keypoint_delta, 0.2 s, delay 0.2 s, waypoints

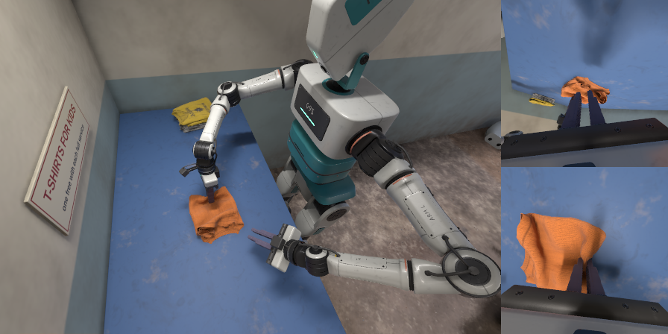R -104 838 535, 5 99 -13, -39 14 91, 9. L 72 766 347, -60 60 53, -43 32 -84, 16. Base. Camera 858, 6 76 65, 100 -8 0

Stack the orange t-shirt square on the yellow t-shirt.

R502502499497501503501499494 L499500500501502499500502499 B500500500
